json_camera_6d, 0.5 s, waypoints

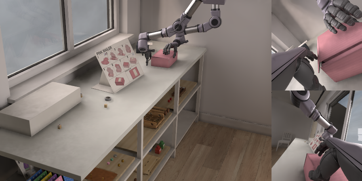R 285 -287 2933, -15 93 -34, -71 -34 -61, 55, tips 14 13 124, 24 82 126, 5 83 125, -14 83 122, -36 83 109. L 102 -245 2972, 7 81 58, -20 58 -79, 96, tips 15 12 123, 25 -100 126, 5 -107 125, -16 -106 122, -40 -102 103. Base. Camera 1793, 1 -91 -41
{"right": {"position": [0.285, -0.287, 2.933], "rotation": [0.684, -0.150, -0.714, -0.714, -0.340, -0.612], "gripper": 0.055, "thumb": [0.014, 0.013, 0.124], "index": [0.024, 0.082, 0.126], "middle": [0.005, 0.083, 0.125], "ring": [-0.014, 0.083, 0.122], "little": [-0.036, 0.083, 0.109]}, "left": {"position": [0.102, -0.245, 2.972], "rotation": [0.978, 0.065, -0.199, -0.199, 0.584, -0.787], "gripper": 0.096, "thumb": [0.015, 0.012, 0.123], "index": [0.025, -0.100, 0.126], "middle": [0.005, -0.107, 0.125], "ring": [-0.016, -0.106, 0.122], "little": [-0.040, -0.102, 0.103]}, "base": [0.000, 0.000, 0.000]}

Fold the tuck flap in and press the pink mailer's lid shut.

{"right": {"position": [0.295, -0.290, 2.928], "rotation": [0.779, 0.177, -0.602, -0.487, -0.435, -0.757], "gripper": 0.054, "thumb": [0.014, 0.014, 0.124], "index": [0.024, 0.083, 0.126], "middle": [0.005, 0.083, 0.125], "ring": [-0.014, 0.083, 0.122], "little": [-0.036, 0.083, 0.109]}, "left": {"position": [0.087, -0.245, 2.978], "rotation": [0.984, 0.097, -0.151, -0.179, 0.492, -0.852], "gripper": 0.096, "thumb": [0.015, 0.012, 0.123], "index": [0.025, -0.091, 0.128], "middle": [0.005, -0.107, 0.125], "ring": [-0.016, -0.105, 0.122], "little": [-0.040, -0.101, 0.104]}, "base": [0.000, 0.000, 0.000]}
